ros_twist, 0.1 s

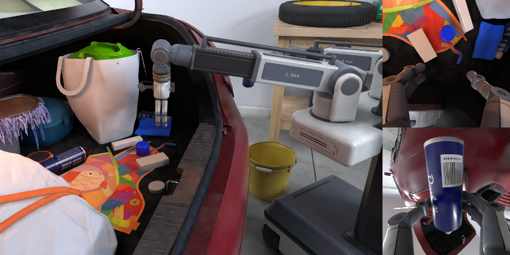R 552 124 782, 10 98 -19, -95 4 -31, 49, tips 0 -32 145, 12 34 147, -12 33 146. L 382 668 729, 20 -7 -98, 83 -52 21, 80, tips 0 49 145, 12 -48 147, -12 -48 147. Camera -618 1126 1193, 78 -45 -43, -51 -86 -2

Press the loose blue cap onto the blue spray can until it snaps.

right_twist: {linear: {x: 0.000, y: 0.000, z: 0.000}, angular: {x: 0.00, y: 0.00, z: 0.00}}
right_gripper: {position: 0.034}
right_thumb: {thumb_x: 0.000, thumb_y: 0.000, thumb_z: 0.000}
right_index: {index_x: 0.000, index_y: 0.000, index_z: 0.000}
right_middle: {middle_x: 0.000, middle_y: 0.000, middle_z: 0.000}
left_twist: {linear: {x: 0.142, y: 0.113, z: -0.151}, angular: {x: 0.14, y: 0.31, z: -0.11}}
left_gripper: {position: 0.081}
left_thumb: {thumb_x: 0.000, thumb_y: 0.000, thumb_z: 0.000}
left_index: {index_x: 0.000, index_y: 0.000, index_z: 0.000}
left_middle: {middle_x: 0.000, middle_y: 0.000, middle_z: 0.000}
